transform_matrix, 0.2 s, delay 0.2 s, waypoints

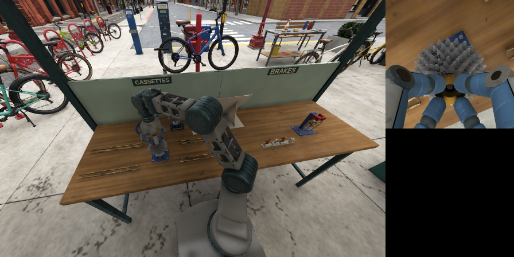R 516 254 160, 0 0 -100, -97 -24 0, 21, tips 0 -20 155, 20 0 156, 0 21 156, -20 0 155. Base. Head -12 45. Camera 20 146 719, 69 -15 -71, -21 -98 0
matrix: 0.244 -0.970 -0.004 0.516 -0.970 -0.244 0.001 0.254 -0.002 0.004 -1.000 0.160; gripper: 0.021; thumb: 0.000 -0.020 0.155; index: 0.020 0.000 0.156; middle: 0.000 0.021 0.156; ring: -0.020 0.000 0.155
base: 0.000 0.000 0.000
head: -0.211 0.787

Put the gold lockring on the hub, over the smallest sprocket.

matrix: 0.243 -0.970 -0.005 0.517 -0.970 -0.243 0.001 0.254 -0.002 0.004 -1.000 0.155; gripper: 0.006; thumb: 0.000 -0.014 0.153; index: 0.009 0.000 0.151; middle: 0.000 0.010 0.151; ring: -0.010 0.000 0.150
base: 0.000 0.000 -0.001
